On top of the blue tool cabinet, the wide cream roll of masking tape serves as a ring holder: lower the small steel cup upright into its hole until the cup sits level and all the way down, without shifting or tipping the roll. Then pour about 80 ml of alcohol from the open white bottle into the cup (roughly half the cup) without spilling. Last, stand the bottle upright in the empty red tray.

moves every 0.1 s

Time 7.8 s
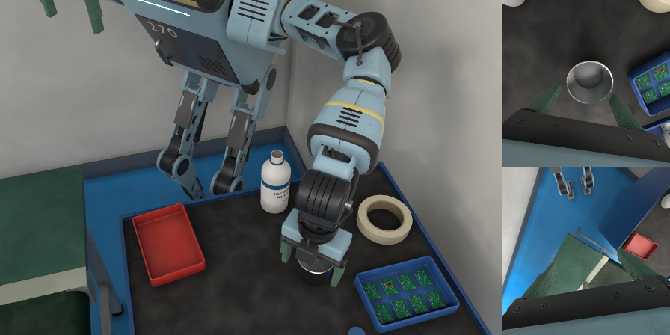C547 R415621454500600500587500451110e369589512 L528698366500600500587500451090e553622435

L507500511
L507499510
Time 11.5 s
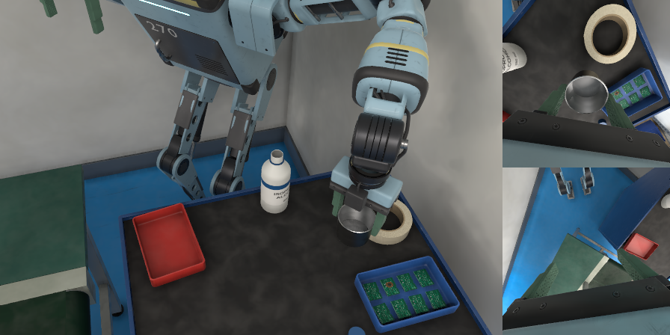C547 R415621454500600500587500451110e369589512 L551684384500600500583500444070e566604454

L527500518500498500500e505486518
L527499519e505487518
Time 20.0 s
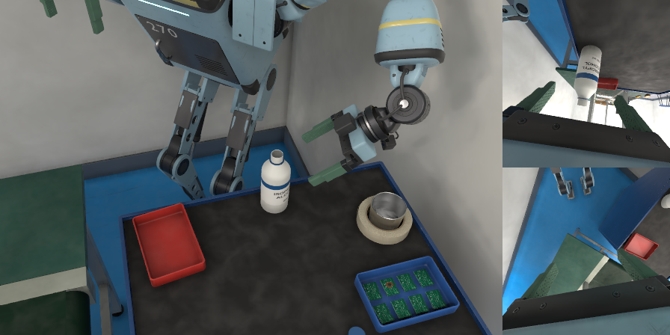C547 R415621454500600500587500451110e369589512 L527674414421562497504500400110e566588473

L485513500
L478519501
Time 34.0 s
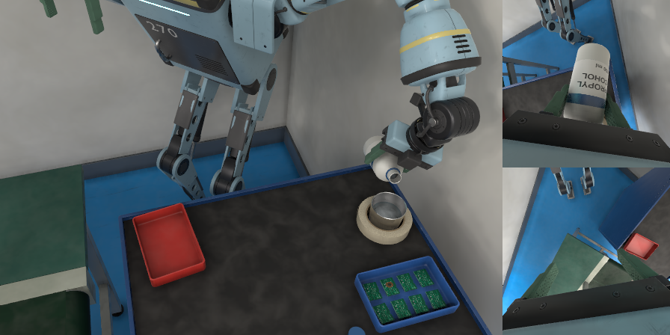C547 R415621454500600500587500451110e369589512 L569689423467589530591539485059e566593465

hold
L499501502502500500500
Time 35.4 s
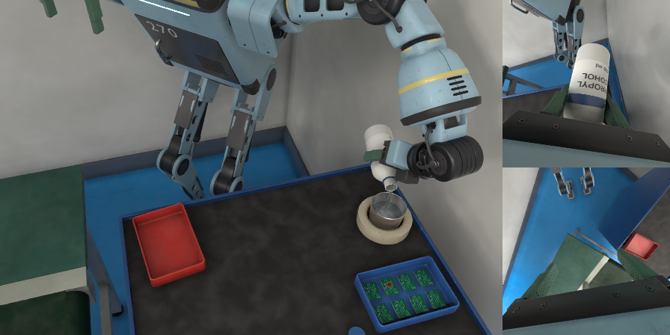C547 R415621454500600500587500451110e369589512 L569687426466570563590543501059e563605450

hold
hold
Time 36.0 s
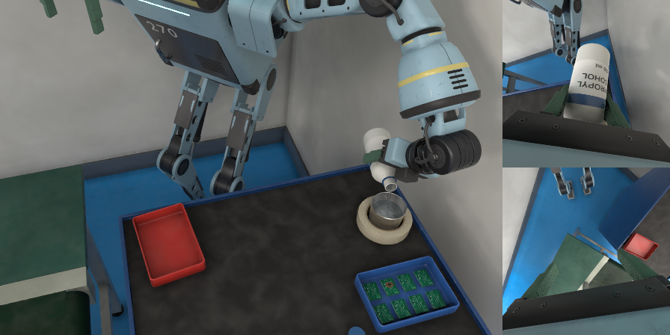C547 R415621454500600500587500451110e369589512 L569690426466577555591542497059e563603453

L501505497481500500500
L501499496481500500500
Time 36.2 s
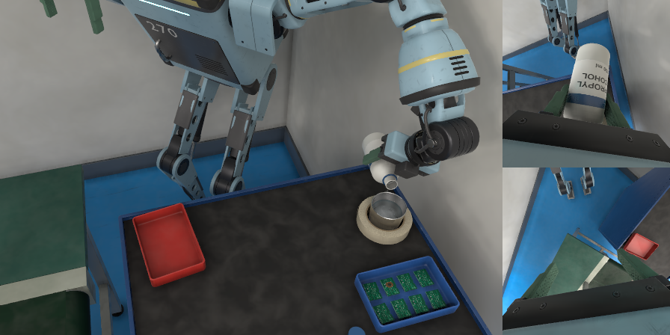C547 R415621454500600500587500451110e369589512 L569690425466584543591541490059e564599457

L501494495481500500500
L500491494481500500500
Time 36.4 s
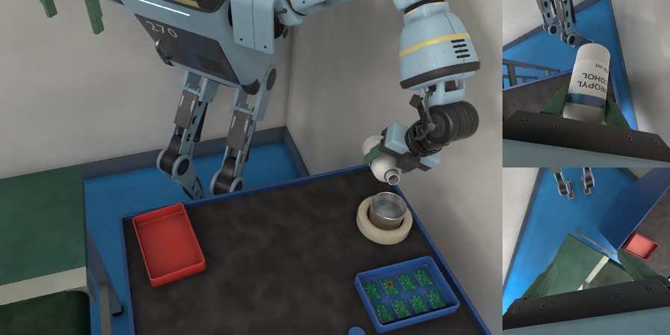C547 R415621454500600500587500451110e369589512 L569689424466589530591539485059e565594463

L499489493481500500500
L495487492482502500500
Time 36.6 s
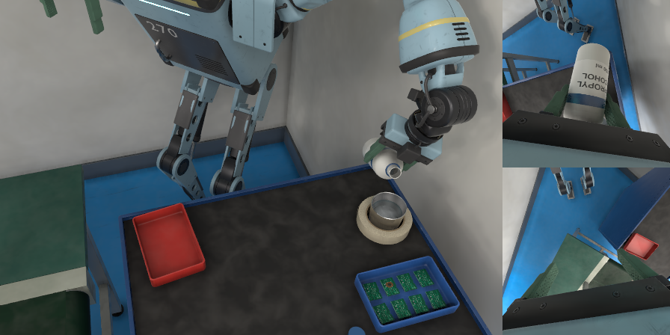C547 R415621454500600500587500451110e369589512 L568687422467593517591537479059e566590469

L488484490483504500500
L475480486484507501500
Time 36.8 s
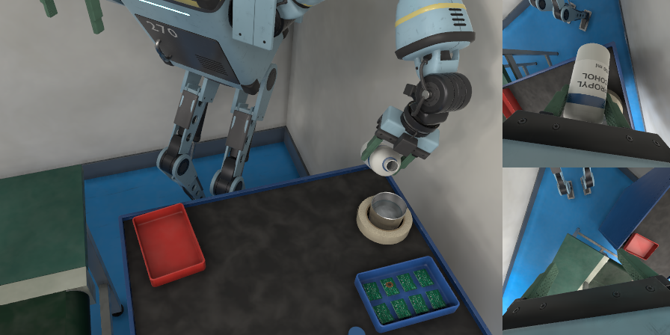C547 R415621454500600500587500451110e369589512 L565683420467594507590533471059e566587475

L463477482485511501500e497489519
L457478479486513502500e499494514
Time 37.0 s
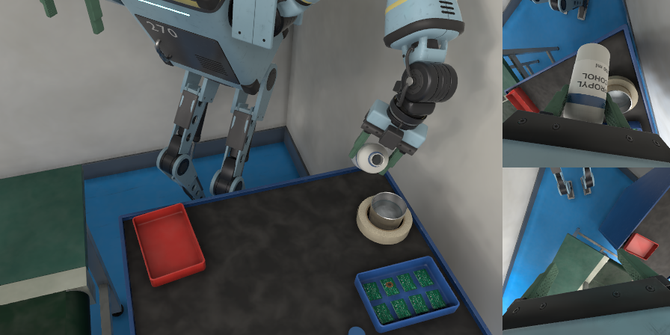C547 R415621454500600500587500451110e369589512 L556678416467594499586530460059e565584479

L455482478486513503500e507502510
L454486476486513503500e510507503
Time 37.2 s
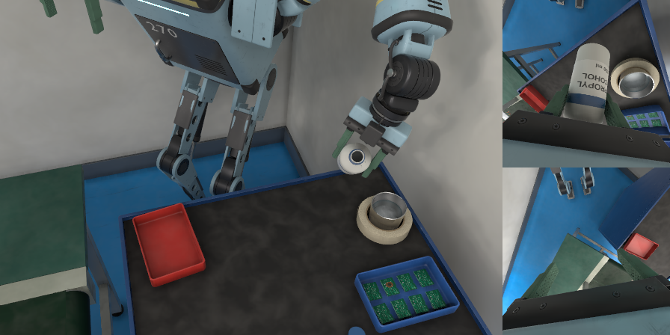C547 R415621454500600500587500451110e369589512 L547675411464593492581527448059e566584481

L453490473486513504500
L451494471487513505500
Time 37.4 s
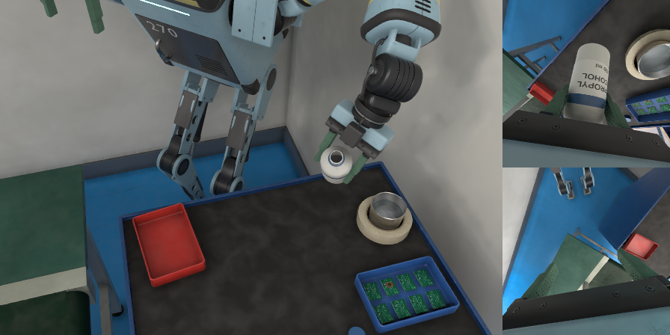C547 R415621455500600500587500451110e369589512 L536673405461591486575523438059e567586480

L451497471487513505500
L449499472487514506500
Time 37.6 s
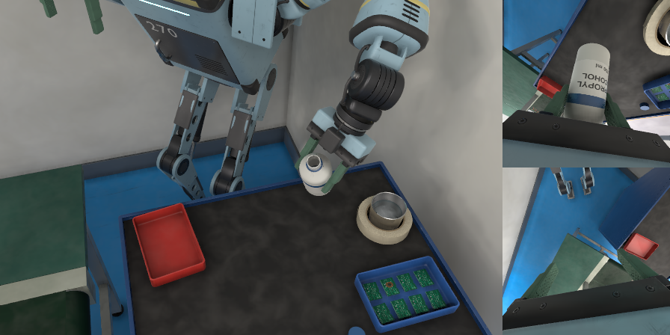C547 R415621454500600500587500451110e369589512 L526672398456588482568519429059e568588476

L448500474488514507500
L447501477488514507500
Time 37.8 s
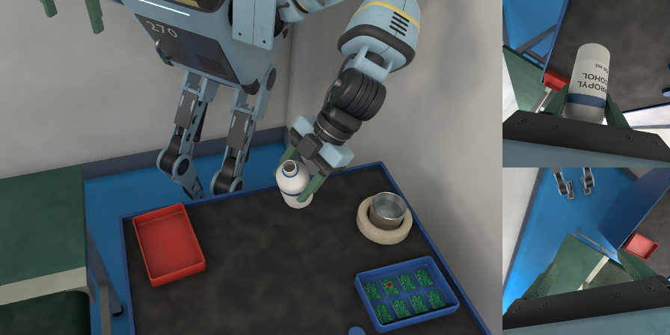C547 R415621454500600500587500451110e369589512 L514672393450584479559516421059e568592470

L446501479489514507500
L443501483490514508500e498525470
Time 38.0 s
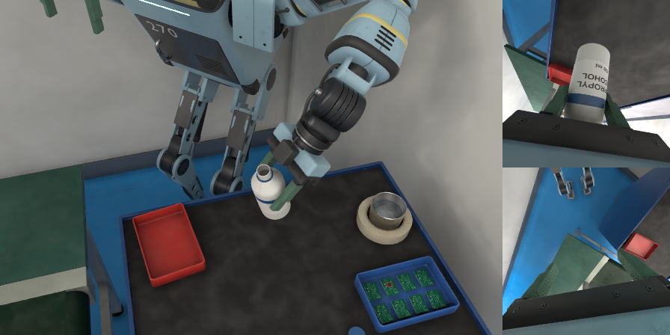C547 R415621454500600500587500451110e369589512 L502672389444580478549512414059e568596464

L443500487491513508500e496525470
L442500491491514508500e492523470
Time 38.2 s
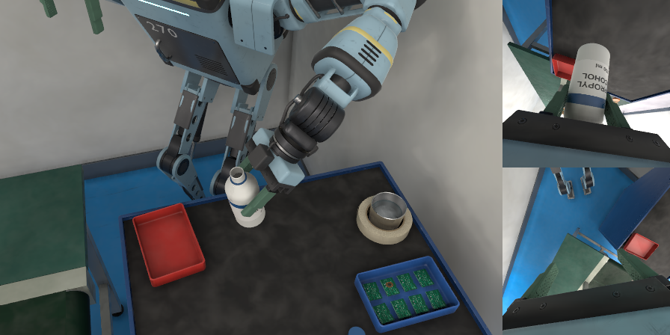C547 R415621454500600500587500451110e369589512 L490672386437575479540508409059e567601458

L441500493492514509500
L441502496493514508500
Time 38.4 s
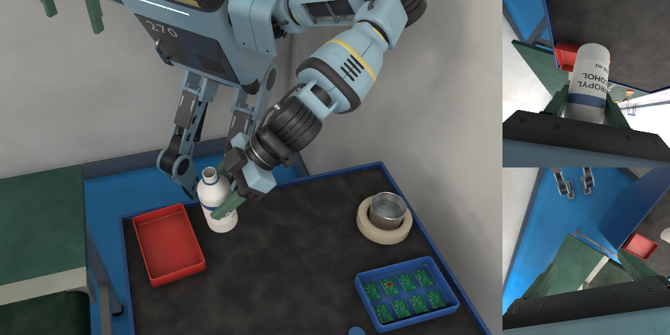C547 R415621454500600500587500451110e369589512 L478672385431570482530505405059e564605451

L443502498494514508500
L444504499495514507500
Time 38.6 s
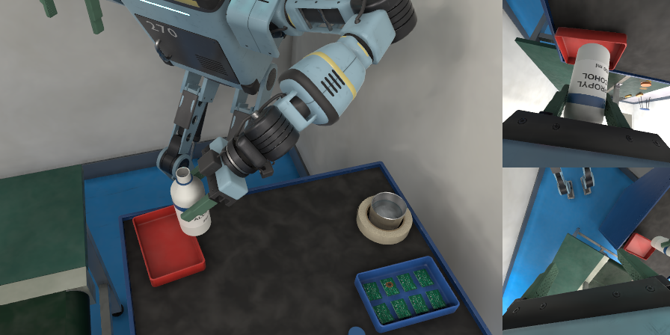C547 R415621454500600500587500451110e369589512 L468672385427566485522502402059e559609445

L450508499497512506500
L466514499498508504500
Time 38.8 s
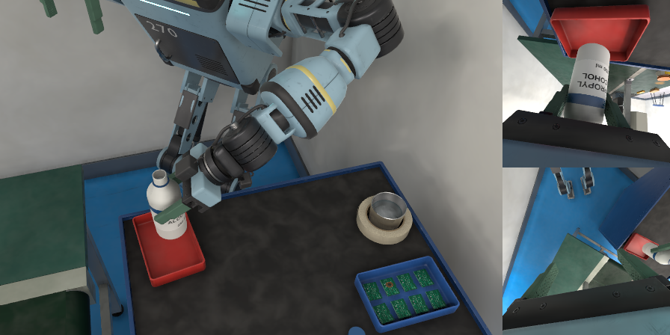C547 R415621454500600500587500451110e369589512 L455674384422562491511500401059e553612439

L483518500
L495513500
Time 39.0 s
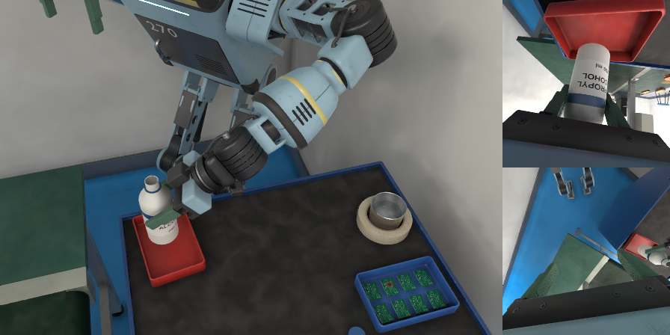C547 R415621454500600500587500451110e369589512 L453678384422562492510499400059e550615436

hold
L501500500
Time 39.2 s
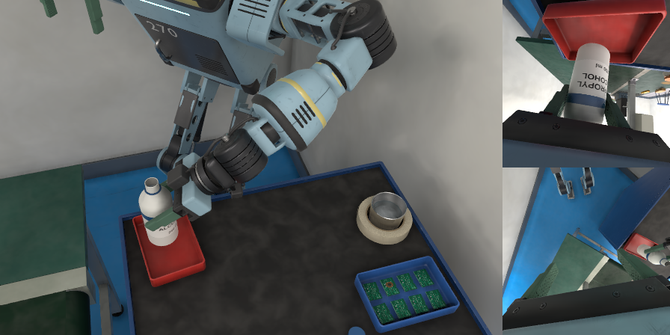C547 R415621454500600500587500451110e369589512 L453678384422562492510499400059e549616435

hold
L500501500
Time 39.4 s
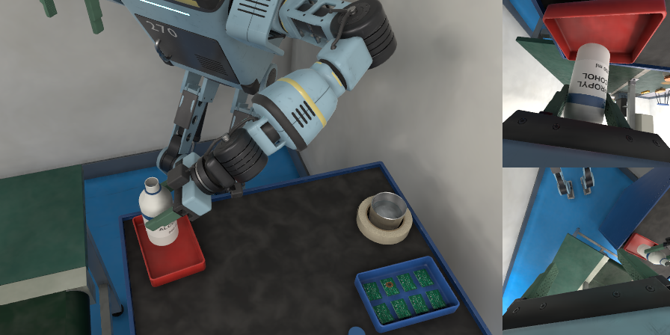C547 R415621454500600500587500451110e369589512 L453678384422562492510499400059e550616435

L500509499
L500516499501500500500
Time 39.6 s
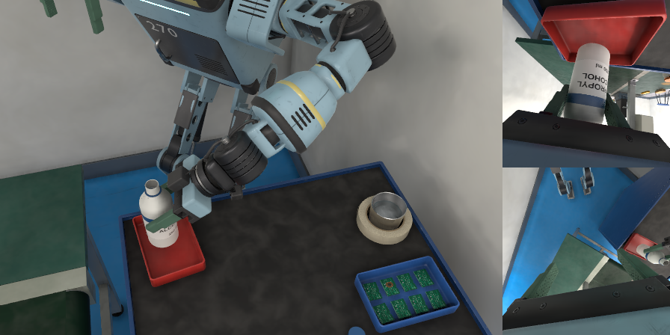C547 R415621454500600500587500451110e369589512 L453681384422562492510500400059e549616435

L501520499
L501519500
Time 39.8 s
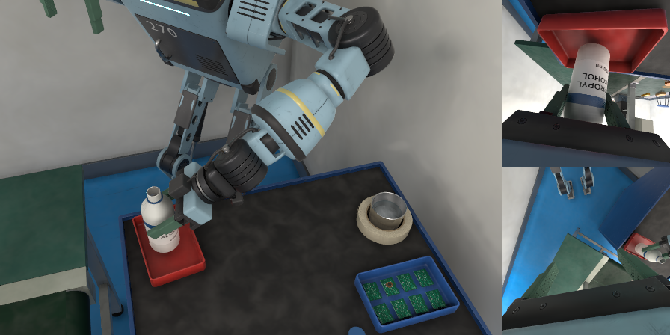C547 R415621454500600500587500451110e369589512 L453685384422562492510501400059e549619434

L500515500
L500510500
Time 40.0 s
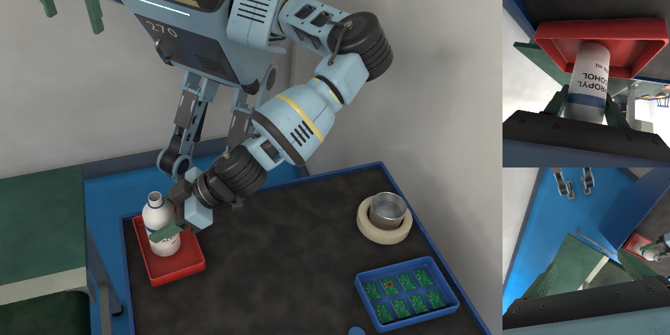C547 R415621454500600500587500451110e369589512 L453688384422562492510500401059e549621433

L500505500
hold
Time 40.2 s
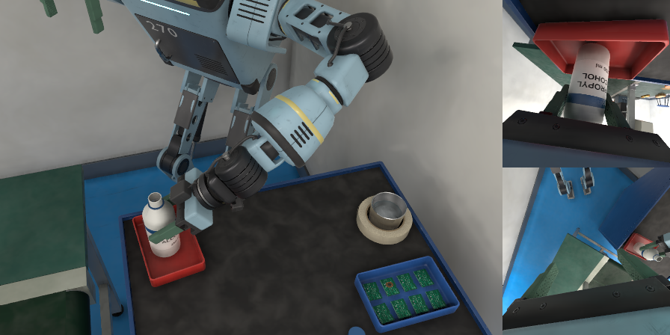C547 R415621455500600500587500451110e369589512 L453688384422561492510500401059e549621433

hold
L500503501500501500534
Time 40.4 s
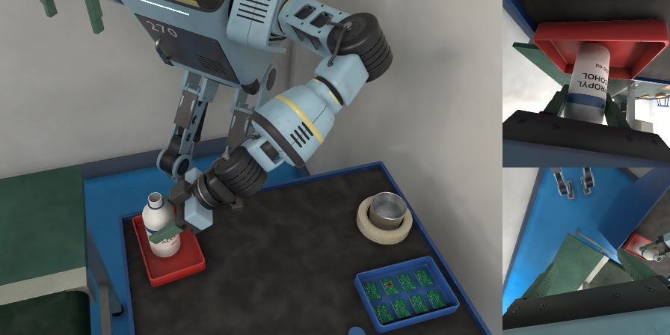C547 R415621455500600500587500451110e369589512 L453688384422561492510500400059e549621433

hold
hold
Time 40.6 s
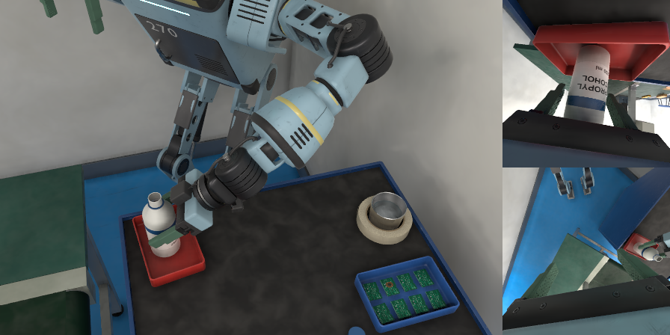C547 R415621454500600500587500451110e369589512 L453689384422562493509500400083e549622433

hold
hold
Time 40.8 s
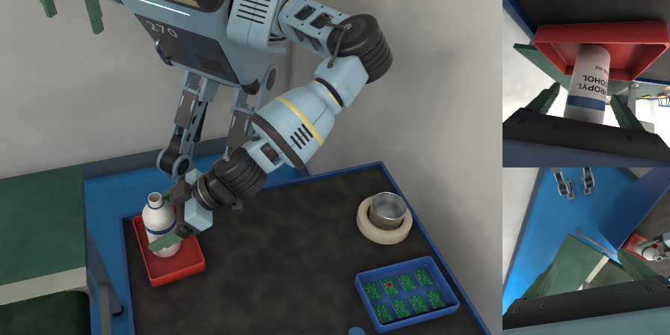C547 R415621454500600500587500451110e369589512 L453689384421561493509500400093e549622433

hold
L502499500500500500517
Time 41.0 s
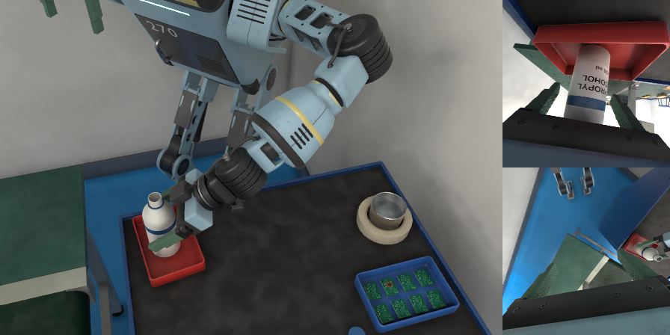C547 R415621454500600500587500451110e369589512 L453689384421561493509500400093e549622433

L508494500
L517486501
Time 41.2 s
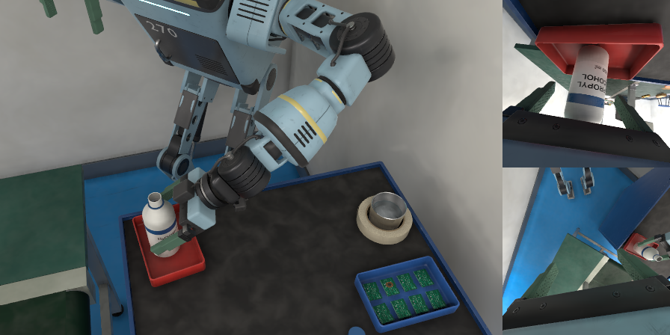C547 R415621454500600500587500451110e369589512 L454688384421561493509500400110e550621434

L528477502e525494517
L534469503e530493522
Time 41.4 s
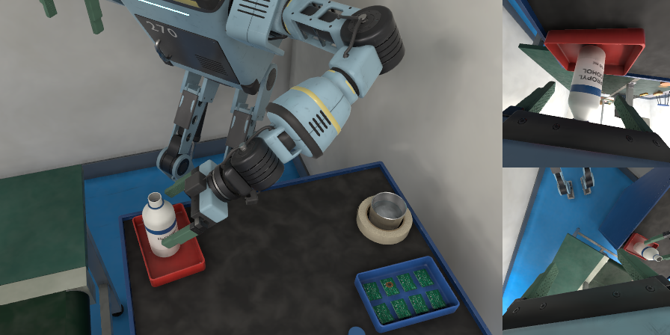C547 R415621454500600500587500451110e369589512 L462681385421561492509500400110e555620437

L532462503e526490522
L525458502e520488520
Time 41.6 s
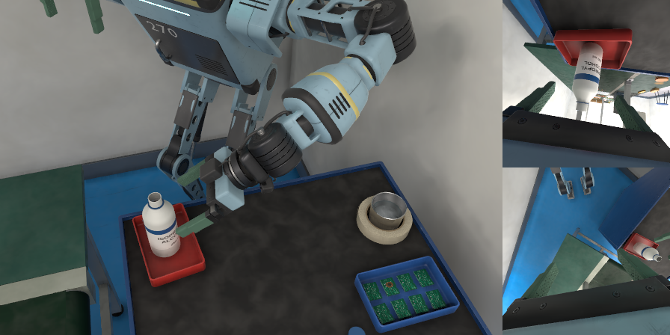C547 R415621454500600500587500451110e369589512 L468673385421561493509500400110e561618442

L516465501e512491514
L509476500501499499500e506493509
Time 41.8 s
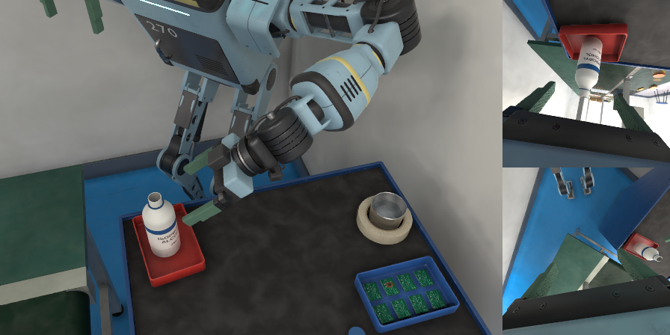C547 R415621454500600500587500451110e369589512 L471666386421561493509500400110e564616445

L504488500
L501495500500500500500
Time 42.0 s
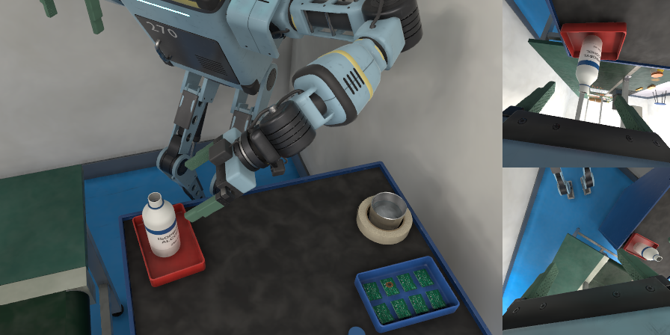C547 R415621454500600500587500451110e369589512 L472664386422562492510500401110e564615446

hold
hold
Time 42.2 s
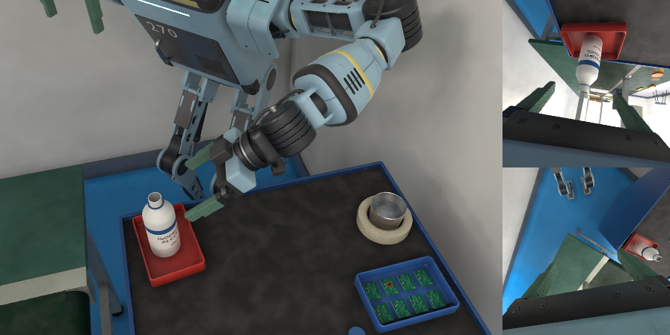C547 R415621454500600500587500451110e369589512 L472664386422562492510500400110e564615446

hold
hold
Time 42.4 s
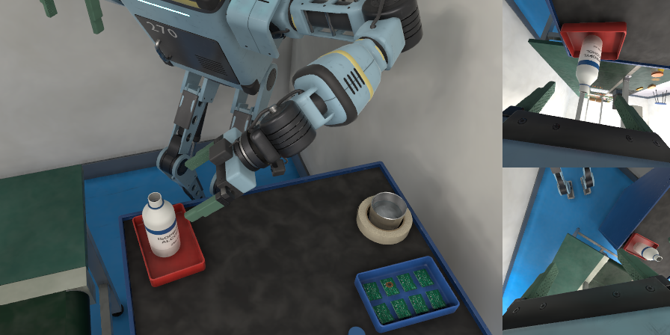C547 R415621454500600500587500451110e369589512 L472664386422561492510500400110e564615446

hold
hold
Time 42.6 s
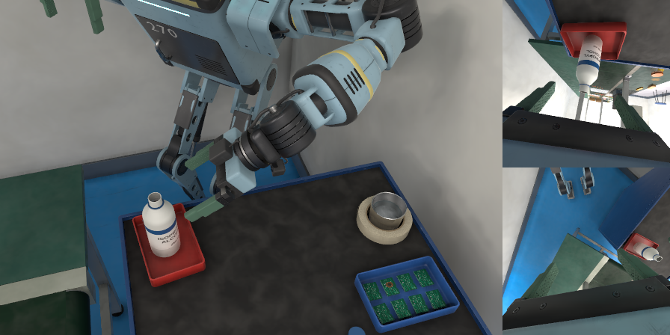C547 R415621454500600500587500451110e369589512 L472664386421561492510500400110e564615446

hold
hold
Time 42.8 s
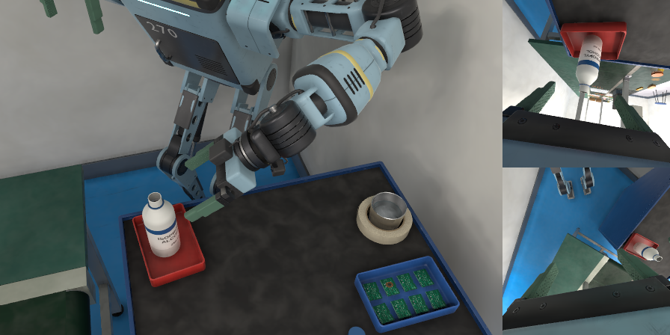C547 R415621454500600500587500451110e369589512 L472664386422561492510500400110e564615446

hold
hold
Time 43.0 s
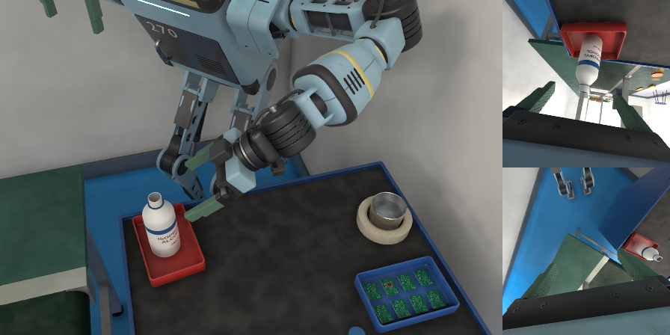C547 R415621454500600500587500451110e369589512 L472664386422561492510500400110e564615446

hold
hold
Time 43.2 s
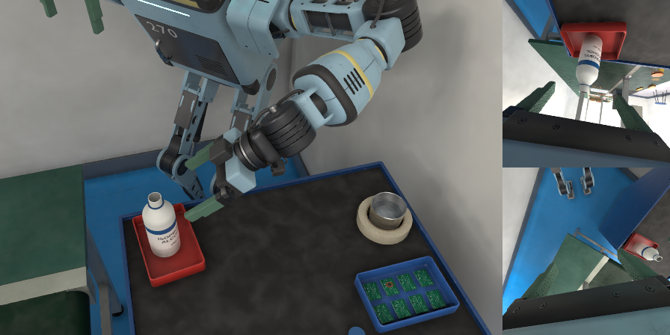C547 R415621454500600500587500451110e369589512 L472664386422562492510500400110e564615446

hold
hold
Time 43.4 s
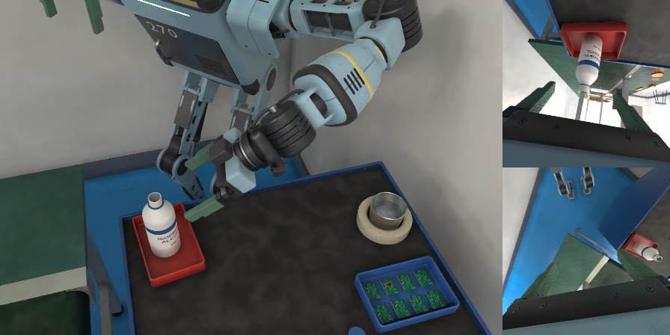C547 R415621454500600500587500451110e369589512 L472664386422562492510500400110e564615446

done
